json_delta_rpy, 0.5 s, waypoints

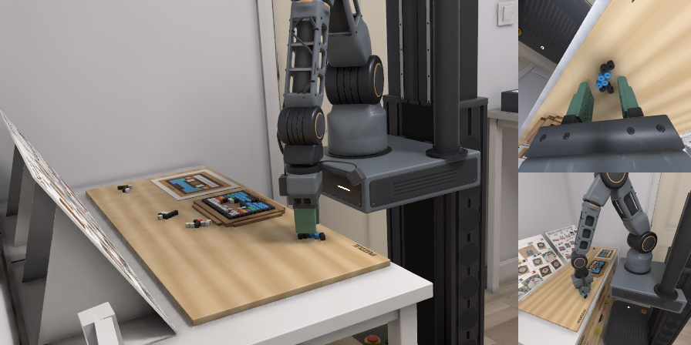R 319 206 823, 0 0 -100, 61 79 0, 39. Base. Camera 832 1145 1208, -40 -88 -25, -90 43 -8

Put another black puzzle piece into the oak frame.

{"arm": {"position": {"x": 0.4, "y": -0.7, "z": -11.9}, "grip": 0.22}}
